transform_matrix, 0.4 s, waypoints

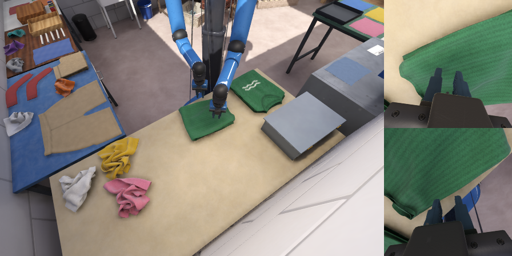R 387 38 911, -1 2 -100, 18 -98 -2, 26. L 522 180 910, -3 -4 -100, 18 -98 4, 24. Base. Camera 1145 269 1792, -48 -20 -85, -30 95 -6
right matrix: 0.983 0.181 -0.008 0.387 0.181 -0.983 0.017 0.038 -0.005 -0.018 -1.000 0.911; gripper: 0.026
left matrix: 0.984 0.177 -0.027 0.522 0.176 -0.984 -0.041 0.180 -0.034 0.035 -0.999 0.910; gripper: 0.024
base: 0.000 0.000 0.000

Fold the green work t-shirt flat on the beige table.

right matrix: 0.996 0.093 0.003 0.399 0.093 -0.996 0.000 0.024 0.003 0.000 -1.000 0.908
left matrix: 0.996 0.086 0.000 0.543 0.086 -0.996 -0.005 0.163 -0.001 0.005 -1.000 0.908
base: 0.000 0.000 -0.001
